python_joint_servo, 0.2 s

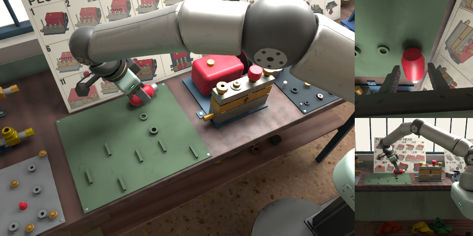R joints 38 63 -14 56 -10 76 126, 437 -502 39, -43 -8 -90, 19 -98 0, 52. Torso joints 530. Camera 587 5 621, -28 -53 -80, -89 45 1
arm.servo_j([0.670, 1.102, -0.236, 0.973, -0.166, 1.333, 2.205])
arm.gripper.move(0.052)
torso.move(0.530)

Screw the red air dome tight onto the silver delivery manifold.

arm.servo_j([0.673, 1.107, -0.238, 0.992, -0.166, 1.308, 2.206])
